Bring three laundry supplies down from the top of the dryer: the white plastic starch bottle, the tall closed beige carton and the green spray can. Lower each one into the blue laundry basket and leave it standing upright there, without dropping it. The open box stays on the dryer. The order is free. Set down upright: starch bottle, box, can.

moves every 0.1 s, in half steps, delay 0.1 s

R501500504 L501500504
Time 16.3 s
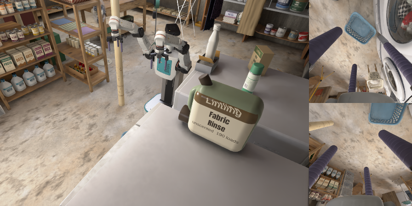C541 R419714683500600500581500441116e464698756 L516714612500600500581500442116e571698680

R503496503 L503496503
R503490503e497496493 L503490503e495496493
R503484501e496486495 L503482501e496486495
R501474504e496478495 L501474504e496478495
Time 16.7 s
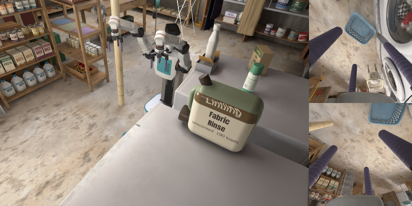C541 R419713683500600500581500441116e464697756 L516713612500600500581500442116e571697679

R501466504e497472493 L501468504e494472496
R501460504e497466493 L503460503e493466494
R503454501e497466486 L503452501e490468491
R503446503e498470479 L501446502e486470486
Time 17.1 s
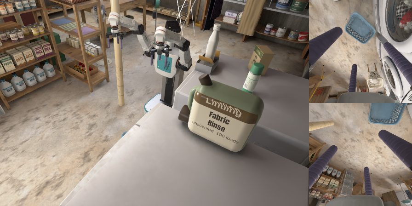C541 R419705683500600500581500441116e464690756 L516705612500600500581500442116e571690680

R501450504e500468483 L501450502e487468490
R501458502e497464493 L501458504e493464494
R503458503e497464493 L501458504e495464493
R501458504e498464490 L503458503e493464494
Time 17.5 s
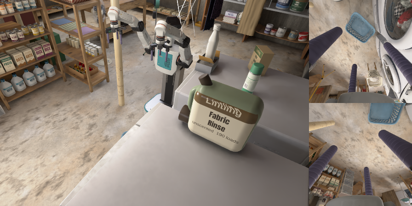C541 R419694683500600500581500441116e464681755 L516694612500600500581500442116e570681679

R501458504e498466490 L503458503e493464494
R503460503e496464495 L501460504e496464495
R503460503e495464493 L501460504e495464493
R501460504e497464493 L503460503e496464495
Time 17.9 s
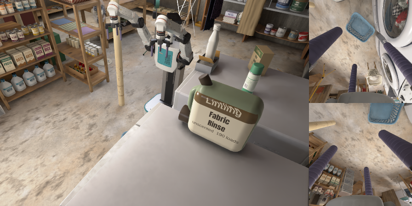C541 R419685683500600500581500441116e465672754 L516685612500600500581500442116e570672679

R501458504e496466491 L503458503e493464494
R503458503e497464493 L501458504e493464494
R503458503e497464493 L501458504e493464494
R501460504e496464495 L503460503e496464495
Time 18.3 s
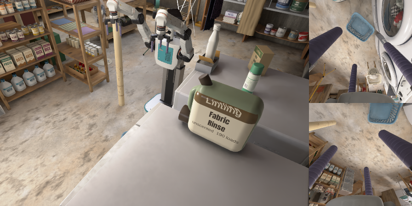C541 R419676683500600500581500441116e465663754 L516676612500600500581500442116e570663679

R501460504e497466493 L503458503e493466494
R503460503e497464493 L501460504e493466494
R503460503e497464493 L501460504e493464494
R501458504e496464491 L503458503e495464493
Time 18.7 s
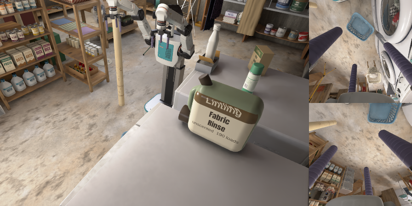C541 R419667683500600500581500441116e465654754 L516667612500600500581500442116e570654679

R503458503e497464493 L501458504e495464493
R503460503e496464495 L501460504e496464495
R501458504e495464493 L503458503e493464494
R501458504e497464493 L503458503e493464494
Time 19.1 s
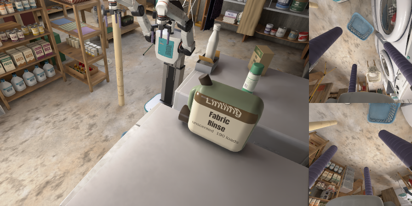C541 R419658683500600500581500441116e465645755 L516658612500600500581500442116e570645679

R503460503e497464493 L501460504e496464495
R503460503e497464493 L501460504e496464495
R502456506e496464491 L503456503e493464494
R502458506e495464493 L503458503e493464494
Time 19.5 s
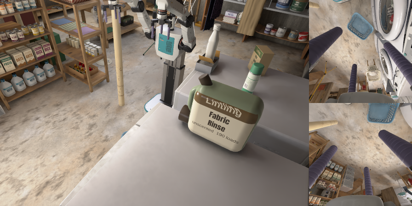C541 R419648683500600500581500441116e465635755 L516648612500600500581500442116e570635679

R503464503e496462500 L502464506e499462496
R503472503e496460506 L502472506e504458500
R501480504e496474501 L503480503e501472497
R502488506e496492495 L503488503e496492495
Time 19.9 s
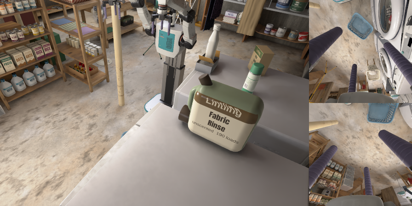C541 R419641683500600500581500441116e464625756 L516641612500600500581500442116e571625680

hold
hold
hold
hold
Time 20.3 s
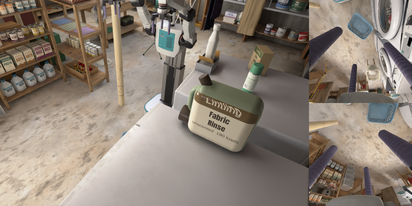C541 R418640683500600500581500441116e464623757 L516640612500600500581500442116e571623680

hold
L517490504496506495500
L529482501493512492500
L539474501490518487500
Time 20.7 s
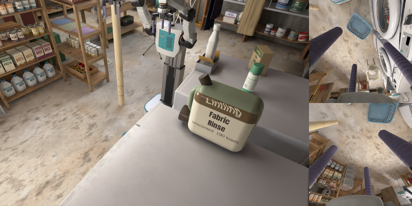C541 R419640683500600500581500441116e464623757 L518639612503600498579497439116e572623680

L549470500489522483500
L553466498486526482500
L556464499486528480500e506488521
L558462499486526480500
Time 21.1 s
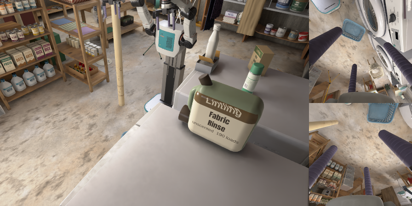C541 R418640683500600500581500441116e464623757 L528632611513598488566482427116e574621683

L556462499486526480500
L555462497486526480500
L554462496486526480500
L554462496486526480500
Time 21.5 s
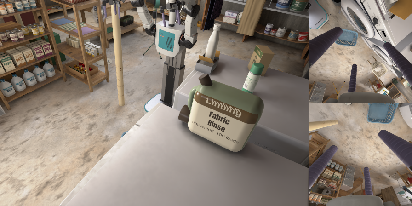C541 R419640683500600500581500441116e464624757 L540624610524593473546465418116e580617688

L554462496486526480500
L556464495484528483500
L556468495486528486500e579504483
L557474492487528490500
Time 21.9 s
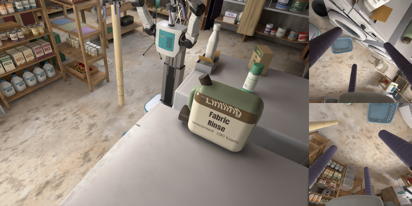C541 R418640683501600500581500441116e464624756 L552616608530586457522451416116e593615691

L556482488486530493500e588522467
R503500501 L553488487488530496500e592536455
L551492486489528500500e587544448
L552496486491530504500e584550451
